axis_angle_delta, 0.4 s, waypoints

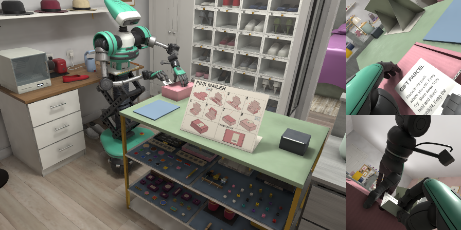R 481 -12 937, 87 -12 -48, 47 -6 88, 0, tips 15 42 123, 23 52 125, 7 52 125, -10 41 57, -21 41 51. L 577 14 920, 15 -6 -99, -87 46 -17, 96, tips 15 22 117, 21 -116 118, 4 -117 119, -12 -117 116, -28 -112 97. Base. Camera 1610 -1578 1594, -50 74 -44, 82 57 3

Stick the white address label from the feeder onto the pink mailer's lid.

right position: 0.4 -0.1 1.2; rotation: -0.16 0.97 0.16 0.2; thumb: 0.2 1.5 -0.6; index: -0.1 -0.9 -0.3; middle: -0.1 -1.0 -0.6; ring: 0.0 0.1 -0.1; little: 0.0 0.1 0.0
left position: 0.0 0.2 -0.5; rotation: 0.32 0.92 0.22 1.3; thumb: -0.1 -0.1 0.1; index: 0.0 0.0 0.0; middle: 0.0 0.8 0.3; ring: 0.0 0.0 0.0; little: -0.1 -0.2 -0.2
base: 0.0 0.0 0.0
